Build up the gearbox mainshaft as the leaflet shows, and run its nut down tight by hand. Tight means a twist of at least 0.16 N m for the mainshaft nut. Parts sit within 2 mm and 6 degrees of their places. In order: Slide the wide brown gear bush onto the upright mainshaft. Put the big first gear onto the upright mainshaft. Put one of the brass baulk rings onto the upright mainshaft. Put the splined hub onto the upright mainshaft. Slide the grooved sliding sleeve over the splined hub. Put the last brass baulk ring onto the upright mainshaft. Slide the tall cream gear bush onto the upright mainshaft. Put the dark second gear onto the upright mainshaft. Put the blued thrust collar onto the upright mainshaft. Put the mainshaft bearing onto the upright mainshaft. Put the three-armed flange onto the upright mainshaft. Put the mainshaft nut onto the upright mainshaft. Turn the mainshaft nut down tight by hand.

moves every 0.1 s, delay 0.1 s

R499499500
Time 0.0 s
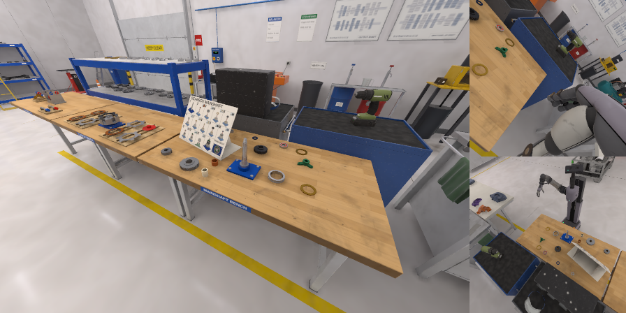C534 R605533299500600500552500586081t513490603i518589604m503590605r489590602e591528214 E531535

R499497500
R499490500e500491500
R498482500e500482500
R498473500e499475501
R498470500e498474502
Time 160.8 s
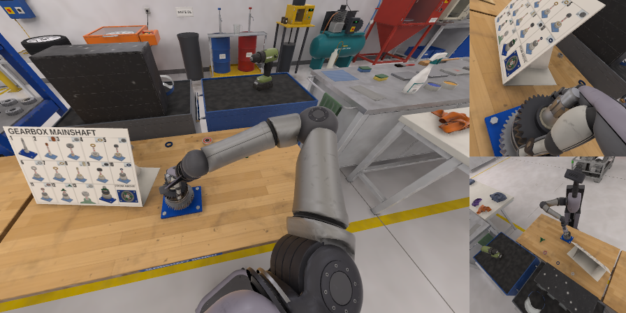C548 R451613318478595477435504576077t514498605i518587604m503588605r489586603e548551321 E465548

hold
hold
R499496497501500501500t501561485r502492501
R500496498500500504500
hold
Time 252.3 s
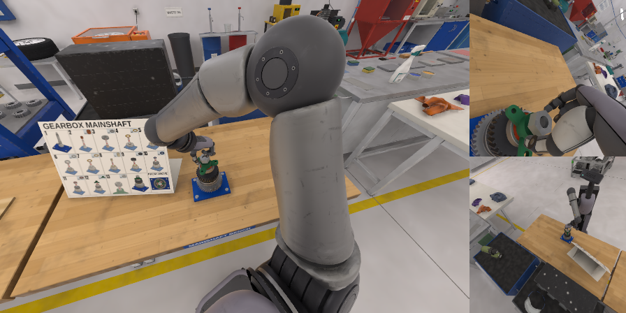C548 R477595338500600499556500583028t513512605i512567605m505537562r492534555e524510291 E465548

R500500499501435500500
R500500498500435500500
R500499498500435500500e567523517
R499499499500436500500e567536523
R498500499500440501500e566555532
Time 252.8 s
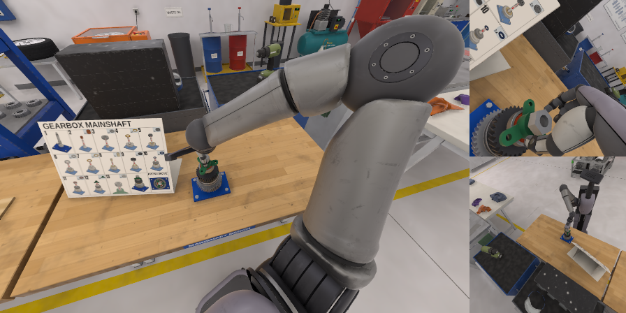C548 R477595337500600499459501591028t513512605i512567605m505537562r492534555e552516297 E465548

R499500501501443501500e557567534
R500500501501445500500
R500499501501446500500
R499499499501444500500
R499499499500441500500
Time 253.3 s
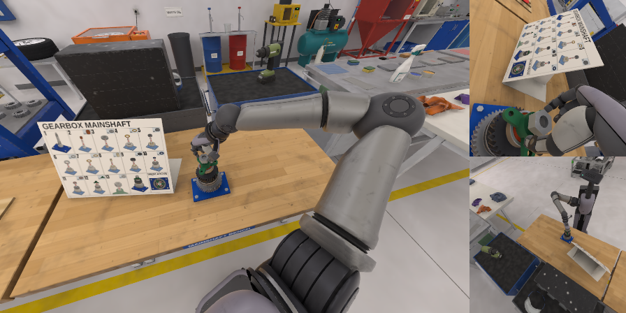C548 R476595337500600500407500536028t513512605i512567605m505537562r492534555e567537307 E465548

R500500499500437500500
R499499499500435501500
R498499499500434501500
R498499499500434501500e452505521
R499500498500434501500
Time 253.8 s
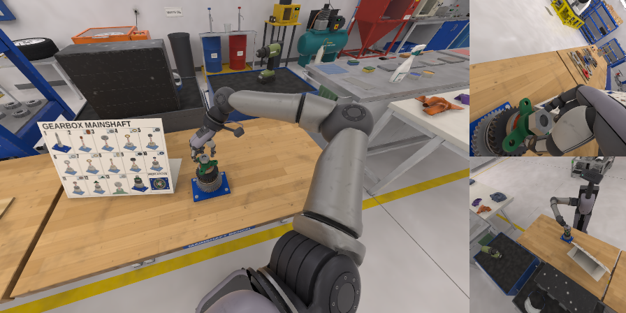C548 R477595338501600500423501436028t513512605i512567605m505537562r492534555e553546318 E465548

R499500498500434500500
R499499498500441500500
R499499498500453500500
R500499498500469500500
R501499499500484500500
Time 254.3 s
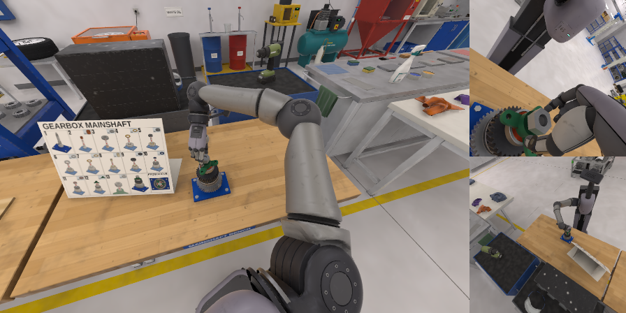C548 R476595337500600500501500400028t513512605i512567605m505537562r492534555e535547322 E465548

hold
hold
Rt500505500i501495500
hold
Rt500505500i501494500
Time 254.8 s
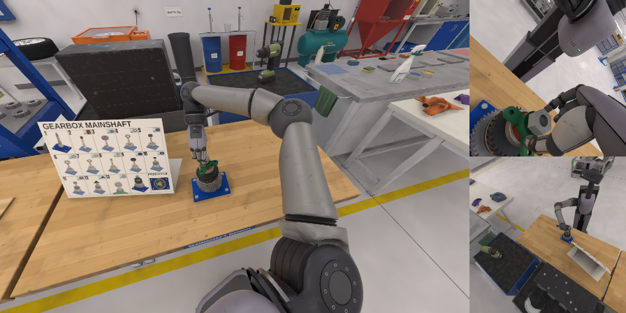C548 R477595338500600500510500400027t513512605i512566606m505537562r492534555e533546322 E465548

Rt500505500i500494500
Rt500505500i500495500
Ri500495500
Rt500505500i500500499
Rt500504499i500495499
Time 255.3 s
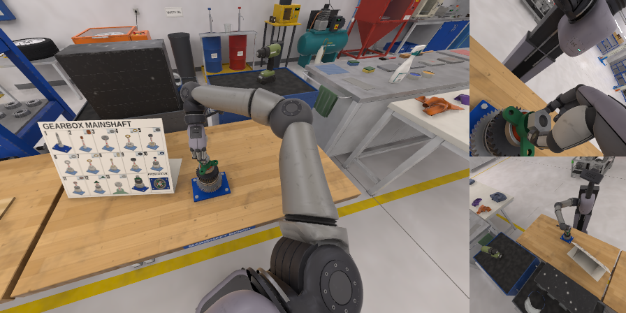C548 R477595338500600500509500400016t513520605i513560605m505537562r492534555e533546322 E465548

Rt500511497i501487497m500500498r500500498
Rt501517494i502480494m500500497
Rt501519494i503478493r500500497
Rt502519494m500500497
Rm500500497r500500498
Rr500500498
Rm500500497r500500498
hold
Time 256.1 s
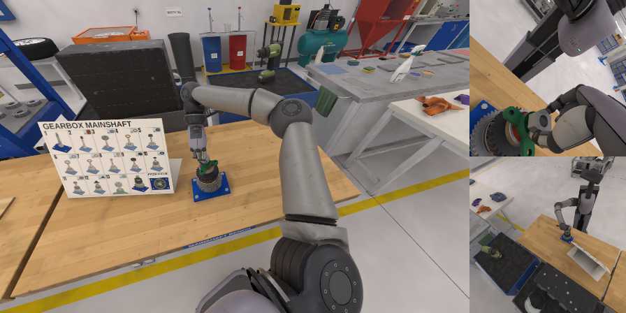C548 R477595338500600500509500400014t513521604i512558605m506537556r492534550e533547322 E465548

R499499499500506500500m500500498r500500498
R499499499500515500500m500500498r500500498
R499499499500530500500
R500499499501546500500
R500499499501558500500m500501499r500501499e550501492
R500499499500564500500
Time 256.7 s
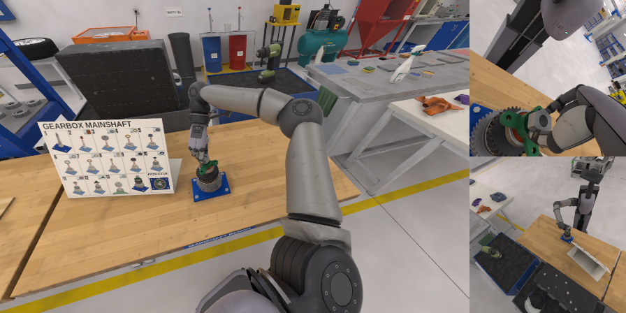C548 R477595338500600500477500403014t513521604i512558605m506537554r492534548e540546322 E465548

R500499499499566500500
R500499499500566500500
R499499499500565501500t501519494r500501499
R499499499500564501500e536493477
R499499499500561501500
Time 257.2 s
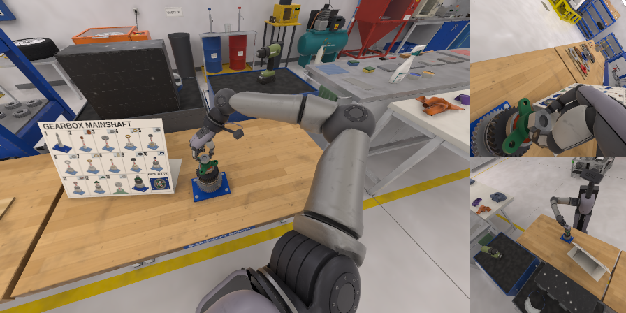C548 R477595338501600500403501476014t513521604i512558605m506538553r492535547e565545312 E465548

R499499499500557501500
R499499499500554501500
R499499499500553501500
R499499499500553500500
R499499499500555500500
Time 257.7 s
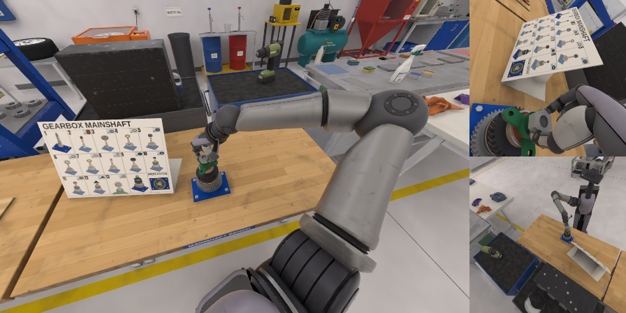C548 R476595338500600500414500552014t512521604i512557605m506538553r492536547e565531304 E465548

R499499499500560500500
R499498499500564501500
R499499499500566500500e435475484
R499499499501566500500
R499499499501566500500e439495494
